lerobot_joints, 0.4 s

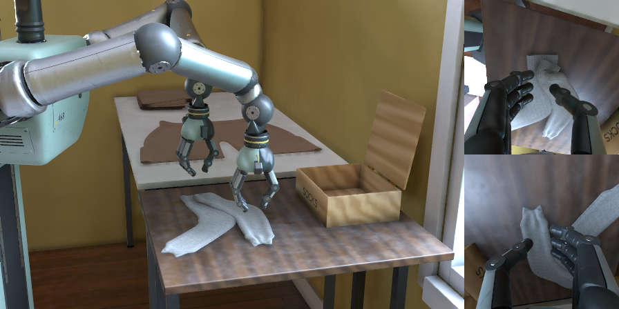R joints 111 -4 -125 72 -62 32 -28, 583 17 97, -3 -2 -100, -97 -25 3, 28, tips 0 -24 145, 23 22 147, 0 22 147, -23 22 147. L joints 121 50 -124 131 -69 10 18, 401 235 103, -2 -2 -100, 86 52 -3, 26, tips 0 22 145, 23 -21 147, 0 -22 147, -23 -21 147. Torso joints 637. Base. Camera 723 -1385 677, -13 94 -31, 99 14 0
{"right_j1.pos": 111.2, "right_j2.pos": -3.8, "right_j3.pos": -125.1, "right_j4.pos": 72.1, "right_j5.pos": -62.2, "right_j6.pos": 32.2, "right_j7.pos": -27.6, "right_grip.pos": 22, "right_thumb_x.pos": 0.0, "right_thumb_y.pos": -23.7, "right_thumb_z.pos": 145.0, "right_index_x.pos": 23.0, "right_index_y.pos": 22.3, "right_index_z.pos": 146.5, "right_middle_x.pos": 0.0, "right_middle_y.pos": 22.2, "right_middle_z.pos": 146.6, "right_ring_x.pos": -23.0, "right_ring_y.pos": 22.1, "right_ring_z.pos": 146.5, "left_j1.pos": 121.5, "left_j2.pos": 49.9, "left_j3.pos": -124.3, "left_j4.pos": 131.3, "left_j5.pos": -69.1, "left_j6.pos": 10.2, "left_j7.pos": 18.1, "left_grip.pos": 21, "left_thumb_x.pos": 0.0, "left_thumb_y.pos": 22.5, "left_thumb_z.pos": 144.9, "left_index_x.pos": 23.0, "left_index_y.pos": -21.0, "left_index_z.pos": 146.7, "left_middle_x.pos": 0.0, "left_middle_y.pos": -21.6, "left_middle_z.pos": 146.9, "left_ring_x.pos": -23.0, "left_ring_y.pos": -20.9, "left_ring_z.pos": 146.7, "t1.pos": 637.1, "forward.pos": 0.0, "left.pos": 0.0, "turn_left.pos": 0.0}

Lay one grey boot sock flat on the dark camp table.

{"right_j1.pos": 105.3, "right_j2.pos": -5.4, "right_j3.pos": -127.9, "right_j4.pos": 67.8, "right_j5.pos": -58.6, "right_j6.pos": 29.9, "right_j7.pos": -30.6, "right_grip.pos": 25, "right_thumb_x.pos": 0.0, "right_thumb_y.pos": -25.7, "right_thumb_z.pos": 145.0, "right_index_x.pos": 23.0, "right_index_y.pos": 24.3, "right_index_z.pos": 146.5, "right_middle_x.pos": 0.0, "right_middle_y.pos": 24.2, "right_middle_z.pos": 146.6, "right_ring_x.pos": -23.0, "right_ring_y.pos": 24.1, "right_ring_z.pos": 146.5, "left_j1.pos": 113.7, "left_j2.pos": 48.1, "left_j3.pos": -126.2, "left_j4.pos": 129.4, "left_j5.pos": -65.1, "left_j6.pos": 2.0, "left_j7.pos": 15.8, "left_grip.pos": 21, "left_thumb_x.pos": 0.0, "left_thumb_y.pos": 23.5, "left_thumb_z.pos": 144.9, "left_index_x.pos": 23.0, "left_index_y.pos": -22.0, "left_index_z.pos": 146.7, "left_middle_x.pos": 0.0, "left_middle_y.pos": -21.5, "left_middle_z.pos": 146.9, "left_ring_x.pos": -23.0, "left_ring_y.pos": -21.9, "left_ring_z.pos": 146.7, "t1.pos": 637.1, "forward.pos": -0.1, "left.pos": -0.1, "turn_left.pos": 0.0}
